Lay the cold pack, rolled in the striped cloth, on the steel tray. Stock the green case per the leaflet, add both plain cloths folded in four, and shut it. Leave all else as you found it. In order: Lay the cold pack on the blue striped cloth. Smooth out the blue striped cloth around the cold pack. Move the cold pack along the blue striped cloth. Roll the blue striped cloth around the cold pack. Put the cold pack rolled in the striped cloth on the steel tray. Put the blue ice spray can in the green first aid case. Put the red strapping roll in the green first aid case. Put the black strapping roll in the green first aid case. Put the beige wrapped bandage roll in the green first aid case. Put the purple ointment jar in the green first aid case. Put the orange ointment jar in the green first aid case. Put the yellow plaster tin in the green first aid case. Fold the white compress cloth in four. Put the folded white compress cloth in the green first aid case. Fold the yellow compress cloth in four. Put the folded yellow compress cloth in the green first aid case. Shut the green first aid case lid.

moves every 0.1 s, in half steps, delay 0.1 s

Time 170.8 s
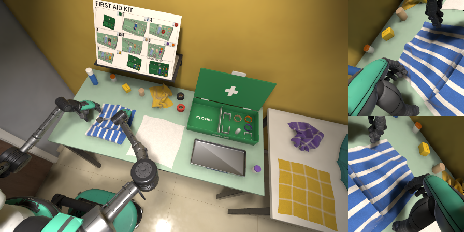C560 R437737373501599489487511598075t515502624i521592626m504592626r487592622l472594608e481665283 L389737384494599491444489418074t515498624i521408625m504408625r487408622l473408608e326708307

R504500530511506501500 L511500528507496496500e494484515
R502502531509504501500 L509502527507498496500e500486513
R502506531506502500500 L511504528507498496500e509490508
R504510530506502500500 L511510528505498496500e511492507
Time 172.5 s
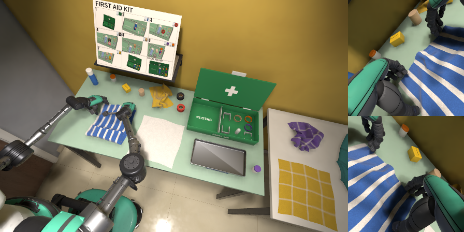C560 R439745391500600502492498600075t515502624i521592626m504592626r487592622l472594608e469673290 L395745400501600502448502415075t515498624i521408625m504408625r487408622l473409609e331701312

R503512501 L501512497
R507520502 L503522497
R509526501 L503526497
R507524502 L503524497499498498500
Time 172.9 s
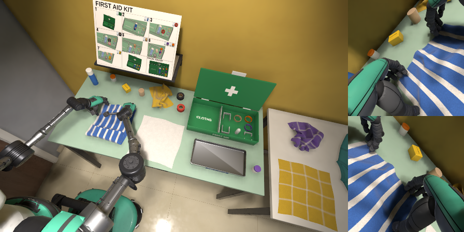C560 R440749392500600502492498600075t515502624i521592626m504592626r487592622l472594608e468675290 L396749400501600502448502415075t515498624i521408625m504408625r487408622l473409609e331702311

R506518500 L503518497
L501518497
R504514501 L502516499
Rt499501500 L500514500t503501501
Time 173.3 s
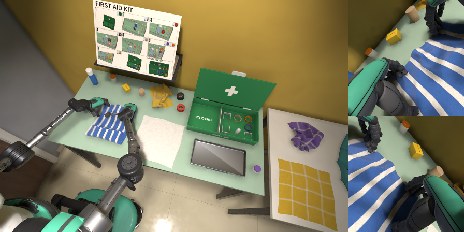C560 R441749392500600502492498600076t516501624i521592626m504592625r487592622l472594608e466675290 L396750399501600502448502414074t513498624i521408625m504408625r487408622l473409609e332702311

R504512501502500499500 L500512500500500500500
R504512499t498502500 Lt505500501
R504510499t498503500
Lt505500500
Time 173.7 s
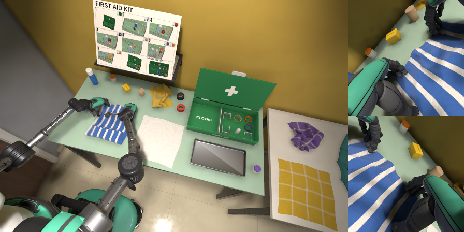C560 R441749392500600502492498600076t516501624i521592626m504592625r487592622l472594608e467675290 L396750399501600501448501415075t513498625i521408625m504408625r487408622l473409609e332702311

L500510500t506500500
Rt497503501m500499500
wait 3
Rt499504500i500499500m500499500r500496500l500496501
Rt500508500i500497500m500498500r500495500
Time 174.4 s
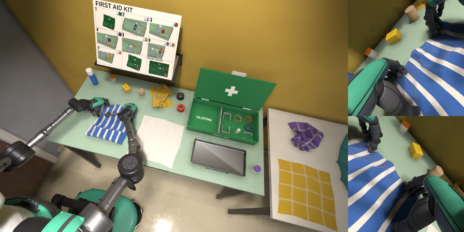C560 R441749392500600502493498600075t515501625i521592626m504592625r487592622l472594608e467675290 L396750399501600501448502415076t515499624i521408625m504408625r487408622l473409609e332702311

Rt500514500i500494500m500496499 L499510498t502496500i500504500m500503500r500502500l499503501
R504510499i500494500r500497500l500498501 Lt500494500i500506500m500505500r500505500l499505501
R501510497t500513500i500495500m500496500r500497500l500497501 L499510496t500494500i500506500m500505500l499504500
R501510497t500511500i500495500m500495501r500495500l500494500 L501510496t500493500i500506500m500505500r500505500l499500499
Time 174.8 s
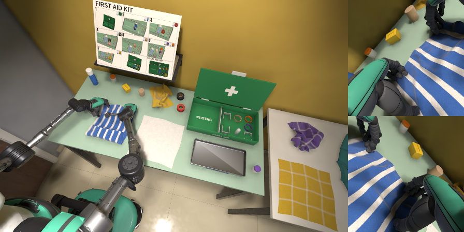C560 R441749391500600502493498600061t515510625i521585626m504587625r487586622l472589609e468675290 L396750399501600501448501415069t514497624i521414625m504412625r487412622l473417611e332702311

R501510496t500509499i500495499m500494500r500494500l500494500 L499510496t501493500i500506500m500505500r500505500
R499510496t501509499i500495500m500494500r500494500l500495500 L499510496i500506500m500505500r500505500l499497498
R499510498t501509499i500495500m500494500r500494500l500495500 L499510496t502493500i500505500m500505500r500505500l499492498
R499510498t501508499i500495500m500495500r500494500l500494500 L501510496t501493501i500505500m500505500r500505500
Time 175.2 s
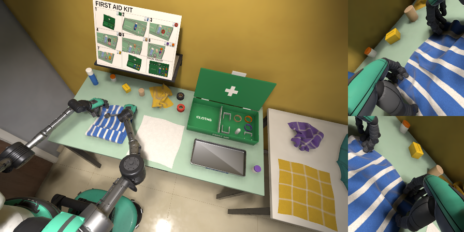C560 R440749391500600502493498600046t515518624i521579625m504580625r487579622l472581610e469675289 L396750398501600501448502415059t513494624i521421625m504418625r487418622l473416611e331703310

R499510496t501507500i500494500m500495500r500494500l500494500 L500510494t502493501i500505500m500505500r500505500
R499508496t501507499i500495499m500495499r500494500l500495500 L500510494t502493501i500505500m500505500r500505500
R501508496t501506500i500495500m500495500r500495500l500496500 L501512496i500505500m500505500r500505500
R499510496t501506500i500496500m500495500r500495500l500496500 L501512496t503495500i500504500m500505500r500505500
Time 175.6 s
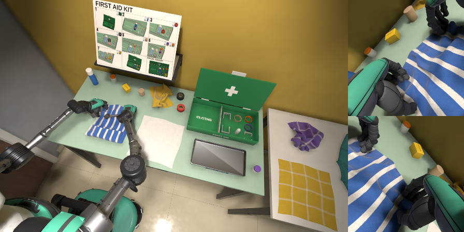C560 R440749390500600502492498600033t515525623i521573625m504574625r487572622l472574609e470675289 L396750397501600501448502415049t512490624i521427625m504424625r487424622l472409609e330704310

R499510496i500496500l500496500 L498512494i500504500m500505500r500505500
R499510496t501505499i500496499m500496499r500496500l500496500 L498510494t504495500i500504500m500505500r500505500
R501510496t501505499i500496499m500496499r500496500l500496500 L500510494t504495500i500504500m500505500r500505500
R499510496l500497500 Lt503495500i500504500m500505500r500506500
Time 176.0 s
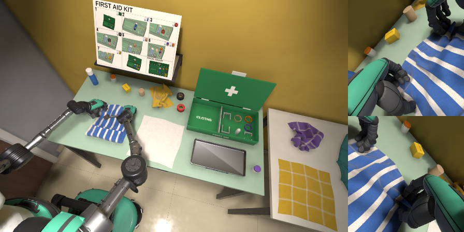C560 R440750389500600502493498600022t515531622i521568624m504569624r487567622l472569609e471675288 L396750396501600501448502415040t512486624i521432625m504430625r487430622l472409609e329704309

R499508496i500498500m500498500 L501512496t503495500i500504500m500505500r500506500
R498508494i500498500m500498500r500498500l500498500 L500510494t503495501i500504500m500505500r500506500
R500510494t501501500i500498500l500498500 L500510494t504495501i500505500m500505500r500506500
R500510494i500498500m500498500r500498500 L500510494t504495501i500505500m500505500r500506500
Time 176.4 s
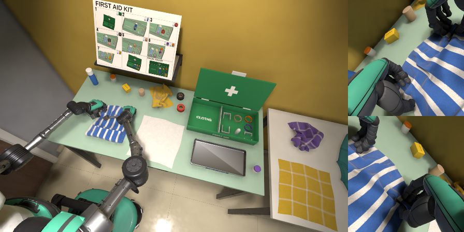C560 R439750388500600503492497600016t515534622i521565624m504566624r487564622l472567609e472675288 L396750395501600501448502415030t511482624i521437625m504437625r487438622l472409609e329705309

R500510494t500501500l500498500 L502512493t504494500i500505500m500505500r500506500
R500510494498500501500r500499500 L502510493t504494500i500505500m500505500r500506500
R500510494i500498500m500499500r500499500 L502510493t504494500i500505500m500505500r500506500
R498512492t500501500r500499500l501499500 L500510494t504494500i500505500m500505500r500506500
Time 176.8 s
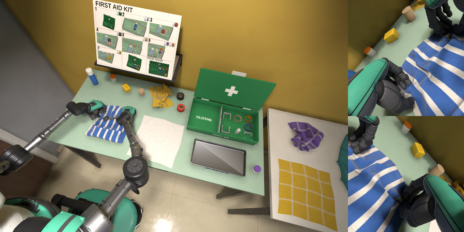C560 R439750387499600503492497600014t515535622i521564624m504565624r487563622l472565609e472675287 L396750394501600502448502415019t512477624i521443625m504443625r487445622l472410609e328706308

Rr500499500 L500510494t503495500i500505500m500505500r500506500
R500512494m500499501r500499500l500499500 Lt503495500i500505500m500505500r500506499
Rr500499500l500499500 Lt503495501i500506500m500505500
Rt500500501r500499500 Lt503495500i500506499m500505500
